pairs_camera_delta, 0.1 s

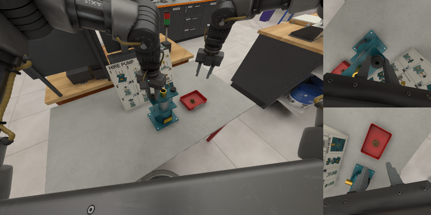R 218 -174 572, -1 61 79, 93 29 -21, 44. L -42 -55 506, 0 61 79, -91 -32 25, 30. Base. Head -6 53. Camera 606, 0 -61 -79

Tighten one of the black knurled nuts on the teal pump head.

R: position x=+0 y=+0 z=+0 | L: position x=+0 y=+3 z=+3 grip=-12 | base forward=+0 left=+0 turn_left=+0.0
